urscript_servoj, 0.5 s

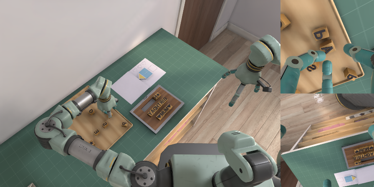R joints 111 40 -82 110 -115 131 116, 423 -179 307, 0 0 -100, 0 100 0, 142, tips 0 -82 147, 71 41 147, -71 41 147. L joints 88 69 -98 108 -123 96 -31, 434 399 59, 0 -1 -100, 76 -65 1, 26, tips 0 40 147, 11 -6 147, -10 -6 147. Torso joints 380. Base. Camera -81 235 1046, 54 0 -84, 1 -100 1
servoj([1.9390, 0.7002, -1.4325, 1.9163, -2.0007, 2.2874, 2.0269]) # right
rq_move(0) # right
set_thumb([0.000, -0.082, 0.147]) # right
set_index([0.071, 0.041, 0.147]) # right
set_middle([-0.071, 0.041, 0.147]) # right
servoj([1.5276, 1.2089, -1.7025, 1.8784, -2.1473, 1.6824, -0.5428]) # left
rq_move(208) # left
set_thumb([0.000, 0.040, 0.147]) # left
set_index([0.011, -0.006, 0.147]) # left
set_middle([-0.010, -0.006, 0.147]) # left
set_torso([0.380])
set_base([0.000, 0.000, 0.0000])

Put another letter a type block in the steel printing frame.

servoj([1.5258, 1.2467, -1.7175, 1.8739, -2.1472, 1.6596, -0.6726]) # left
set_base([0.000, 0.000, -0.0002])
